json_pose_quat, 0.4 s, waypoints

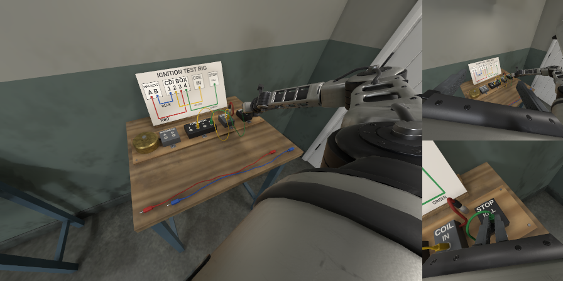R 473 -628 69, 60 -40 -70, -56 -83 0, 11. L 279 92 546, 60 -78 -18, -80 -58 -17, 110. Base. Head -40 45. Camera 102 -53 500, 54 -46 -71, -65 -76 0
{"right": {"position": [0.473, -0.628, 0.069], "rotation": [0.113, 0.881, -0.268, 0.373], "gripper": 0.011}, "left": {"position": [0.279, 0.092, 0.546], "rotation": [0.234, 0.657, -0.396, 0.597], "gripper": 0.110}, "base": [0.000, 0.000, 0.000], "head": [-0.702, 0.786]}

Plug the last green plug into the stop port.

{"right": {"gripper": 0.022}}
